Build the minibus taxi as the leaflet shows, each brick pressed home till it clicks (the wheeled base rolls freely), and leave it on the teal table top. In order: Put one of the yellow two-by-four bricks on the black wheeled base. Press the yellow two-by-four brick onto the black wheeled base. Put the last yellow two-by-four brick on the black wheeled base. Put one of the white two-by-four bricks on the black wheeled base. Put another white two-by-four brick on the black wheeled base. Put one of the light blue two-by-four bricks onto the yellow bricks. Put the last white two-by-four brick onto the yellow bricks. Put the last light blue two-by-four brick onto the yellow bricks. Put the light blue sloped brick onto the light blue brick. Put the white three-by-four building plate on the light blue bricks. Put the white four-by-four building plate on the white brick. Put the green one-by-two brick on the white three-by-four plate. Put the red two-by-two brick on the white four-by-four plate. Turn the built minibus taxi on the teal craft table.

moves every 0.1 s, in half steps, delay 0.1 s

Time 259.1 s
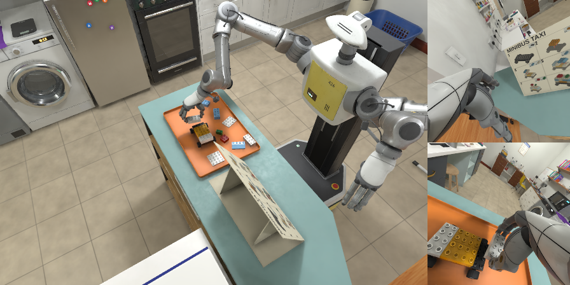C553 R466750478499600501405500468057t513515634i525588635m506588635r489546561e508670570 L601699351500600500561500579104t509510633i525388635m506387635r489387631e707655381

R512514496498486499500t503543487
Rt503543487
Rt503543487
Rt503543487
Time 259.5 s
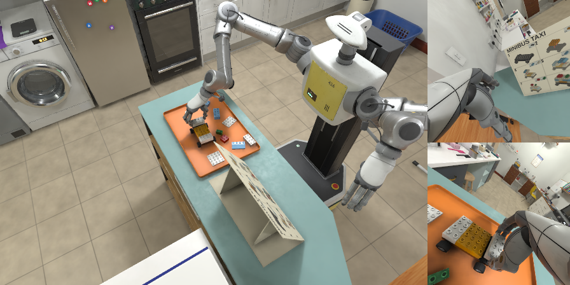C553 R468752477499600500409500460057t513515634i525588635m506588635r489546560e508671571 L601699351500600500561500579104t509510633i525388635m506387635r489387631e707655381

R502500501t503543487
R503508499501498498500t503543487
R503514497t503543487i499477496
R503516499t503543487
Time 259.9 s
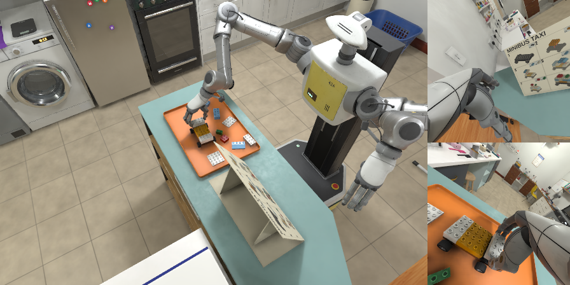C553 R468754476500600500409501459057t513515634i525588635m506588635r489546560e508672570 L601699351500600500561500579104t509510633i525388635m506387635r489387631e707655381

R503512499501500498500t503543488
R502508501t503543488
R502506501t503543487
R502504501t503543487
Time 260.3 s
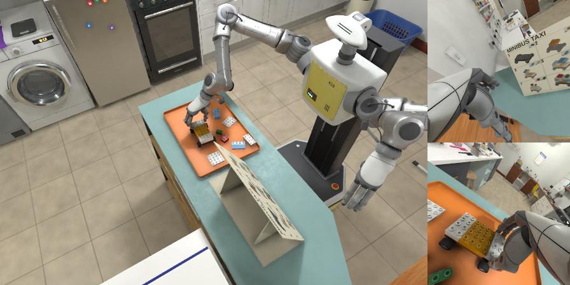C553 R469756476501600501409502459057t513515634i526588635m507588635r489546560e507673569 L601699350500600500561500579104t509510633i525388635m506387635r489387631e707655381

R500504500501500503500t503543487
R500508500507500505500t503543487
R502514501513500505500t503544487m500478494
R502526501515500506500t503544487
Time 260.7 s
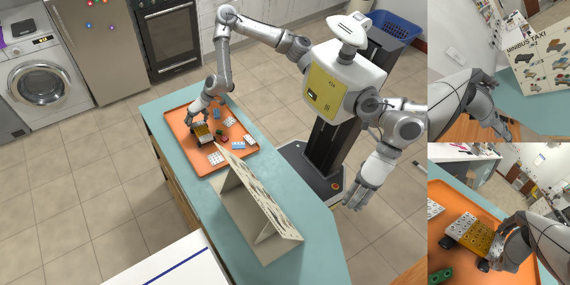C553 R469757476498600505409500459057t513514634i526587635m507587635r489546560e506673566 L601699351500600500561500579104t509510633i525388635m506387635r489387631e707655381

R502538501516500504500t503544487
R501536503510500502500t504544487
R500526506t504544487
R500504506t504544487
